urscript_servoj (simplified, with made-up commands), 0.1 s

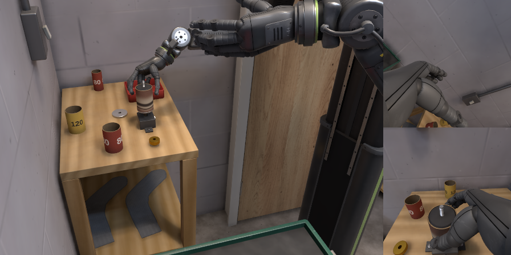R joints -21 20 28 103 56 -45 18, 413 -398 975, 39 54 -75, 81 -59 0, 63, tips 12 2 104, 20 77 105, 5 77 105, -8 34 55, -18 33 50. L joints 17 26 -13 134 48 -57 102, 478 57 1325, 17 -98 2, -95 -16 28, 81, tips 13 10 103, 18 -89 104, 3 -89 105, -11 -90 102, -24 -88 86. Torso joints 933. Base. Camera 811 509 1474, -45 -71 -54, -85 53 0
right: servoj([-0.3709, 0.3422, 0.4857, 1.7941, 0.9816, -0.7848, 0.3085])
right: rq_move(56)
right: set_thumb([0.012, 0.002, 0.104])
right: set_index([0.020, 0.077, 0.105])
right: set_middle([0.005, 0.077, 0.105])
right: set_ring([-0.008, 0.034, 0.055])
right: set_little([-0.018, 0.033, 0.050])
left: servoj([0.3037, 0.4567, -0.2198, 2.3456, 0.8390, -0.9919, 1.7813])
left: rq_move(0)
left: set_thumb([0.013, 0.010, 0.103])
left: set_index([0.018, -0.089, 0.104])
left: set_middle([0.003, -0.089, 0.105])
left: set_ring([-0.011, -0.090, 0.102])
left: set_little([-0.024, -0.088, 0.086])
set_torso([0.933])
set_base([0.000, 0.000, 0.0000])

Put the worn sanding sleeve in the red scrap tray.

right: servoj([-0.3704, 0.3421, 0.4857, 1.7946, 0.9807, -0.7854, 0.3096])
right: rq_move(82)
right: set_thumb([0.012, 0.008, 0.104])
right: set_index([0.020, 0.071, 0.105])
right: set_middle([0.005, 0.072, 0.105])
right: set_ring([-0.009, 0.034, 0.055])
set_base([0.000, 0.000, -0.0002])
